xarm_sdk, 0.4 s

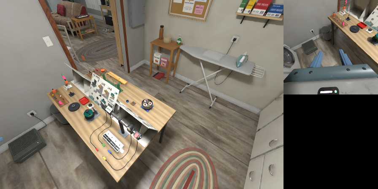R 536 -123 1143, 67 -37 -65, -49 -87 0, 52. Base. Camera -293 -473 1811, 46 -52 -72, -76 -65 -1
arm.set_servo_cartesian([536.3, -123.5, 1143.1, -180.0, -49.7, -29.1])
arm.set_gripper_position(405)
base.move(0.0, 0.0, 0.0)

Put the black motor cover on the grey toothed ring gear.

arm.set_servo_cartesian([535.8, -124.4, 1143.3, -179.9, -49.7, -29.1])
base.move(27.6, -1.7, -6.9)
